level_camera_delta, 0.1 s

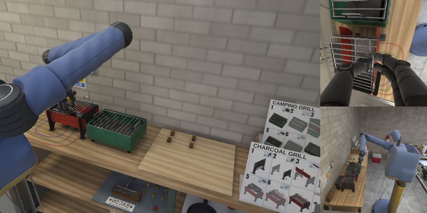R -531 719 1245, 8 97 23, -32 25 -92, 0, tips 0 -9 175, 15 10 177, -15 11 177. Base. Camera 932, 3 48 88, 100 -5 0

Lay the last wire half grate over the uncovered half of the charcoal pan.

R499511501499500502500t500520489i500484493m500482492 B500500500
